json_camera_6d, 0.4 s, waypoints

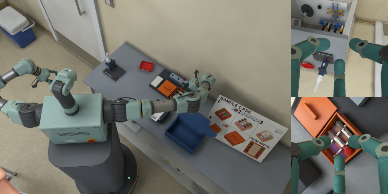R 282 -58 1665, -40 18 90, 75 62 21, 30, tips 0 -23 147, 20 11 147, -20 12 147. L -600 -105 1598, 39 32 86, -92 7 39, 33, tips 0 25 147, 21 -12 146, -21 -12 146. Base. Camera 1533, 1 -49 -87
{"right": {"position": [0.282, -0.058, 1.665], "rotation": [0.526, -0.760, 0.381, 0.752, 0.625, 0.209], "gripper": 0.030, "thumb": [0.000, -0.023, 0.147], "index": [0.020, 0.011, 0.147], "middle": [-0.020, 0.012, 0.147]}, "left": {"position": [-0.600, -0.105, 1.598], "rotation": [-0.067, 0.945, -0.319, -0.919, 0.066, 0.389], "gripper": 0.033, "thumb": [0.000, 0.025, 0.147], "index": [0.021, -0.012, 0.146], "middle": [-0.021, -0.012, 0.146]}, "base": [0.000, 0.000, 0.000]}

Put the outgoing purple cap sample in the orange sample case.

{"right": {"position": [0.273, -0.094, 1.652], "rotation": [-0.007, -0.950, 0.312, 0.998, 0.013, 0.061], "gripper": 0.031, "thumb": [0.000, -0.023, 0.147], "index": [0.020, 0.012, 0.147], "middle": [-0.019, 0.011, 0.147]}, "left": {"position": [-0.600, -0.106, 1.599], "rotation": [-0.067, 0.945, -0.319, -0.919, 0.067, 0.389], "gripper": 0.034, "thumb": [0.000, 0.025, 0.146], "index": [0.022, -0.012, 0.147], "middle": [-0.021, -0.012, 0.147]}, "base": [0.000, 0.000, 0.000]}
